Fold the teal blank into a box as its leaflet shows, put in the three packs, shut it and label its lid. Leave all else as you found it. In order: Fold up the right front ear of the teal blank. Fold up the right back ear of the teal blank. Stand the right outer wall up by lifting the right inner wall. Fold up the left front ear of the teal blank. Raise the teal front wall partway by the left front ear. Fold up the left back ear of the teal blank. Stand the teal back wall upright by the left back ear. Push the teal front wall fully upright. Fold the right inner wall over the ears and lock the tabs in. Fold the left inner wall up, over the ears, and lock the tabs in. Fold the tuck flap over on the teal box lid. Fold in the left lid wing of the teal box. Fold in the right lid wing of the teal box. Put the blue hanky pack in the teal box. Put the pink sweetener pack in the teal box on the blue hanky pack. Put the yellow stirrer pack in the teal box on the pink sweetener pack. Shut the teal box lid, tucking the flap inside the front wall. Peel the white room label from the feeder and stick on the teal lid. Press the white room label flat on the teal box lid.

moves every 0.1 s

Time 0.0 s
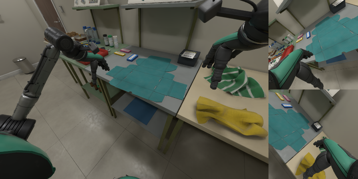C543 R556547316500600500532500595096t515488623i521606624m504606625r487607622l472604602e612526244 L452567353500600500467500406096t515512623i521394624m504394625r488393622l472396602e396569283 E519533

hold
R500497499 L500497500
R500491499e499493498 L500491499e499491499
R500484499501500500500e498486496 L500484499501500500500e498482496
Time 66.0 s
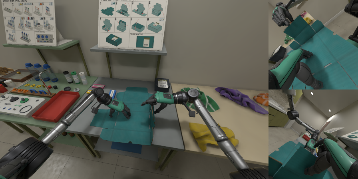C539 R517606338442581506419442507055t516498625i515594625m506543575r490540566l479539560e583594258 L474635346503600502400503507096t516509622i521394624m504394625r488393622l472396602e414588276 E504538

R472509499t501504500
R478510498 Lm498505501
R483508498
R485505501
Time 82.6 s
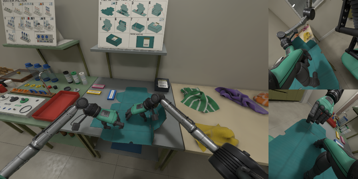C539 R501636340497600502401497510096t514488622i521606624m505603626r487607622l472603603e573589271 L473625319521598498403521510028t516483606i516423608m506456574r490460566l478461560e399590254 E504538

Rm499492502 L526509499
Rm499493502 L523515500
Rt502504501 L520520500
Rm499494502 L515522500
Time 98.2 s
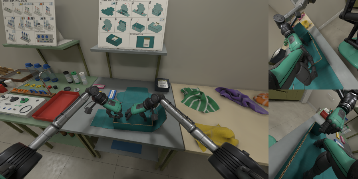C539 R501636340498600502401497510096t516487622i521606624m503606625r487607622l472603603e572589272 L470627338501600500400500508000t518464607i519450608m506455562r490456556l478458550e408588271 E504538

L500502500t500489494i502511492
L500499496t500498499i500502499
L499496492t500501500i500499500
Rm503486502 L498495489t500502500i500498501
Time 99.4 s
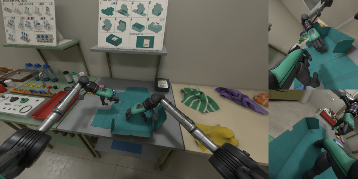C539 R501636340497600502401497510096t516488622i521606624m506600625r487607622l472603603e573589271 L460622362521598500402521496030t516485608i516424607m506457573r490459562l478460556e413582282 E504538

Rm501493502 L495538537501492499500t500499498
Rm500495502 L498541525
Rm500496502 L499537513r500500502l501500502
Rm500498502 L499526505
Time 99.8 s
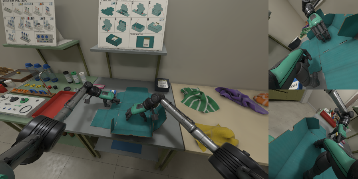C539 R501636340497600502401497510096t516489622i521606624m505600625r487607622l472603603e572589271 L459637370522598502403522491028t516483607i516423607m506457574r490459564l479460559e423577290 E504538

Rm500499502 L500514502
Rm500500502 L500505502500499501500r500501501l500501501
Rm500501502 L500503501
Rm500502502
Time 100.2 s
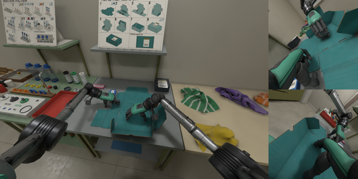C539 R501636340497600502401497510096t516490622i521606624m505601626r487607622l472603603e572589272 L459638371521598503403521490028t515483606i516423607m506457574r490459566l479461560e424577291 E504538

Rm499503502
Rm499504501 Lt501501500
hold
Rm499505501
Rm499506501
Rm499507500
Rm499508500
R501515498m499509500
Rm499509500
Rm499510500
Rm499511499
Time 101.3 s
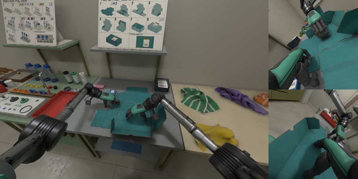C539 R501636340497600502401497510096t515491622i521606624m504602626r487607622l472603603e572589272 L459638371520598503403521490028t516483606i516423607m506457574r490459566l479461560e424577291 E504538

hold
Rm499509499 Lt502501501
hold
Rm499504500
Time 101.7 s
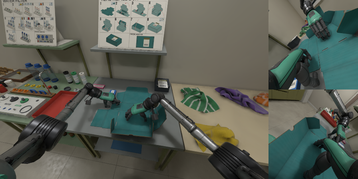C539 R501636340499600502400498510096t515490622i521606624m504612625r487607622l472603603e572589272 L459638371520598503403521490028t516483607i516423607m506457574r490459566l479461560e424577291 E504538

Rm499501500 Lt501502500
Rm499500500
Rm499498500
Rm499497501
Rm500496501
Rm500495502
Rm500494502
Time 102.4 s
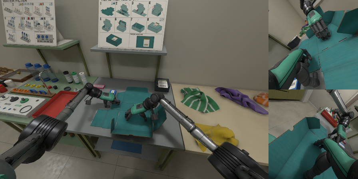C539 R501636340499600502400499510096t515489622i521606624m504611624r487607622l472603603e572589272 L459638371521598503403521490028t516483607i516423607m506457574r490459566l479461560e424577291 E504538

Rm500493502
Rm500492503
Rm500491503
Rm500490503
Rm500490503
Rm500489503
Rm500488503 Lt500502500
Rm501487503
Rm501486503
hold
Rm501485503 Lt500501500
Rm501484503
hold
Rm501483502
Rm501482502
hold
Rm501482503 L501503501
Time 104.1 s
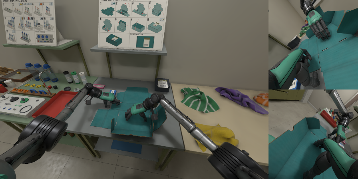C539 R500636340498600502400498510096t515488622i521606624m504607624r487607622l472603603e572589272 L459638371521598503403521490028t516483607i516423607m506457574r490459566l479461560e424577291 E504538

L504502503500502500500
L507502504
L509502503499502499500
L507502502
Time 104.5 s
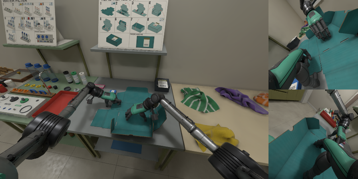C539 R501636340497600502401497510096t516488622i521606624m504604625r487607622l472603603e572589272 L461638372521598502402521492030t517485607i516423607m506457574r490459566l479461560e427575293 E504538

L505502501
Rm501488502
Lt499498499
Rm501489502
Rm501490503
Lt499497499
Rm501491503
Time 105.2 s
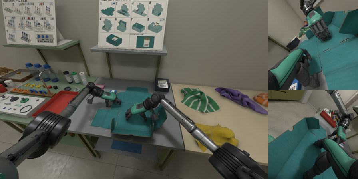C539 R501636340497600502401497510096t516488622i521606624m504604626r487607622l472603603e573589272 L461638372521598502402521493030t516485607i516423607m506457574r490459566l479461560e427575293 E504538

hold
Rm501492502 Lt499497499
hold
Rm501493502 Lt500496498
hold
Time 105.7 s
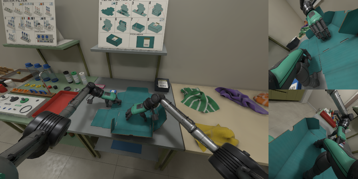C539 R501636340497600502401497510096t517488622i521606624m504604626r487607622l472603603e573589272 L461638371521598502402521493028t516483607i516423607m506457574r490459566l479461560e427575293 E504538

Rm501494502
hold
Rm501495501 Lt500498499
Rm501496501
hold
Rt501504501m501497502
hold
Rm501498502
hold
Rt500504500m501499502
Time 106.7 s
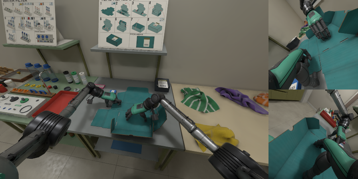C539 R501636340497600502401497510096t517488622i521606624m504604625r487607622l472603603e573589272 L461638371521598502402521493028t516483606i516423607m506457574r490459566l479461560e427575293 E504538

hold
Rm501499502
Rt500503501m501499502 Lt501499499
Rm501499502
Lt501499500
Rm501501501
Rt499504501
hold
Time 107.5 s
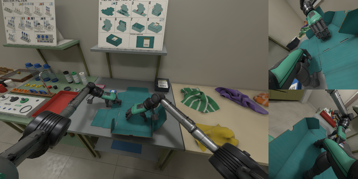C539 R501636340497600502401497510096t517489622i521606624m504605626r487607622l472603603e573589272 L461638372521598502402521493029t516484607i516423607m506457574r490459566l479461560e427575294 E504538

Rm500501501
Rm500502501
hold
Lt501498499
hold
Rt499503500m501503501
Lt501497499
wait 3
Rm501503500
Rt498503500
Rm500504500
Rt498503501 Lt501497498
hold
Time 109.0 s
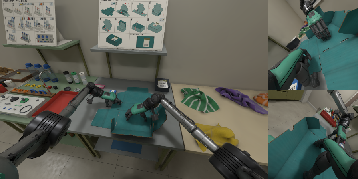C539 R501636340498600502401498511096t516489622i521606624m504606625r487607622l472603603e573589272 L461638372521598502402521493028t516483607i516423607m506457574r490459566l479461560e427575294 E504538

Rt498503501m501504501
hold
Lt501498499
L505499501
Rm501505501 L505497501t501499499
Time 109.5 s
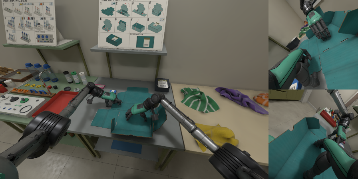C539 R501636340498600502401498511096t516489622i521606624m504606625r487607622l472603603e573589271 L461638371521598502402521493028t516483607i516423607m506457574r490459566l479461560e427575293 E504538

Rt497503500 L505495501
L506494501
L507492500
L509489500
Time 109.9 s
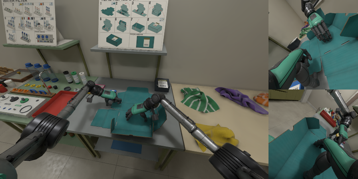C539 R501636340498600502401497511096t516489622i521606624m504606625r487607622l472603603e573589271 L462635371521598502402521493029t515484607i516423607m506457574r490459566l479461560e426576292 E504538

Rm500505500 L511488500
L515487500t502497498
Rm500506500 L519487499
L524488499
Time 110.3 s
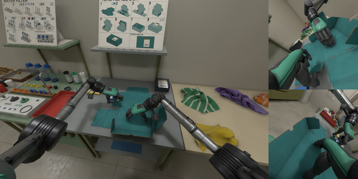C539 R502636340498600502401498511096t516489622i521606624m504606625r487607622l472603603e573589272 L466627372520598502402521493028t516483606i516423607m506457574r490459566l479461560e425577292 E504538

L529492498
L532498498
Rm502506500 L532506498499500500500t501501500
L530512498t501504501
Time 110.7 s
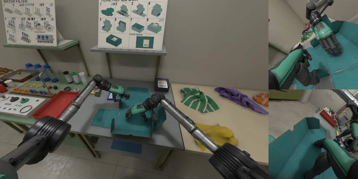C539 R501636340498600502401498511096t515491622i521606624m503607625r487607622l472603603e572589272 L478623371520598503402520493022t517477604i516423607m506457574r490459566l479461560e427579291 E504538

L527518499t500506502
L523523499t500508502
L521520500t499504501
L516521499
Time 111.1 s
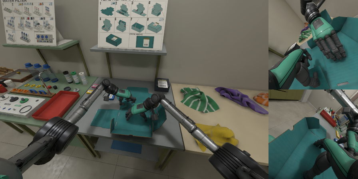C539 R501636340498600502401498511096t516490622i521606624m504607625r487607622l472603603e572589272 L488631369520598502402520493029t517484607i516423607m506457574r490459566l479461560e433581291 E504538

Rm501504501 L510521500
Rt497502501 L505519501
L502512502
L497500503t499500499
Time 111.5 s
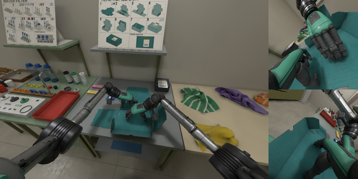C539 R501636340498600502401497511096t516490622i521606624m504606626r487607622l472603603e573589272 L490636369520598502402520492029t517484607i516423607m506457574r490460566l479461560e436581291 E504538

L490484504500501500500
Rt497503500 L482473507502502502500
L475479509506505506500
Rm501506500 L472491511508507510500t500499500
